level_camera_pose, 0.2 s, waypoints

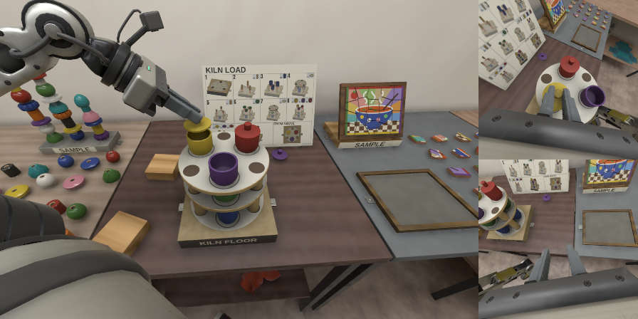R 331 195 136, -21 76 61, 95 0 33, 32. L -90 191 344, 67 71 22, 31 0 -95, 15. Base. Head 32 43. Camera 471, 0 68 74, 100 0 0
R583549284479576561595500533032 L477548336567571522531500405015 B500500500 E500500

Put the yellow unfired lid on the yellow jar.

L477550336567571522531500405009 E500499
